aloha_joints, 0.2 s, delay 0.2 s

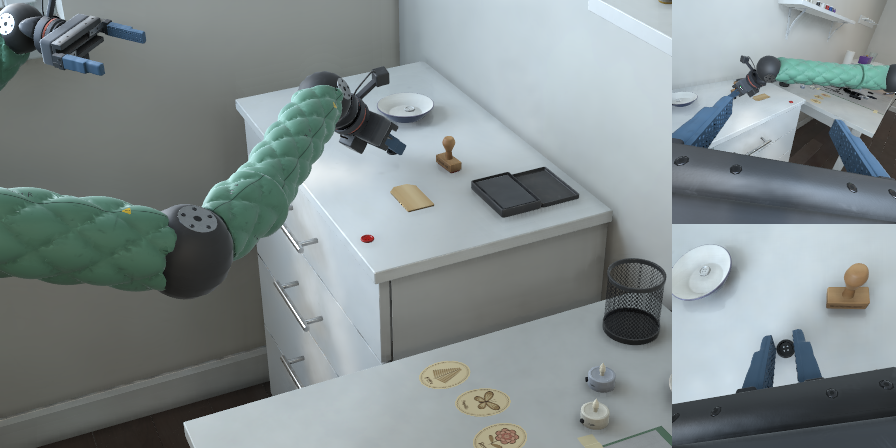R joints 69 10 -76 66 37 -51 -138, 1058 130 35, 69 26 -68, 36 -93 0, 21. L joints 1 31 16 131 -94 58 -36, 640 316 223, 66 -75 -7, -75 -65 -9, 110. Torso joints 649. Camera 351 -1475 928, 30 80 -51, 93 -37 -5
[0.024, 0.534, 0.280, 2.290, -1.641, 1.004, -0.632, 1.00, 1.208, 0.179, -1.326, 1.143, 0.651, -0.893, -2.403, 0.19, 0.649]

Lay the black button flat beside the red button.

[0.024, 0.534, 0.280, 2.290, -1.641, 1.004, -0.632, 1.00, 1.208, 0.192, -1.325, 1.163, 0.646, -0.905, -2.391, 0.17, 0.649]
